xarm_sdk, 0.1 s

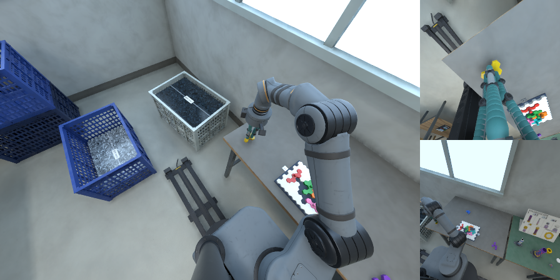R 397 430 846, 1 -1 -100, 99 15 0, 12. Base. Camera -19 223 1505, 30 40 -86, 80 -60 0
arm.set_servo_cartesian([396.5, 429.5, 845.8, 179.7, 0.4, 98.7])
arm.set_gripper_position(79)
base.move(0.0, 0.0, 0.0)

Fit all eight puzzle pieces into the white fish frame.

arm.set_servo_cartesian([397.9, 414.7, 867.8, 179.7, 0.4, 94.2])
arm.set_gripper_position(1)
base.move(0.0, -0.1, 0.0)
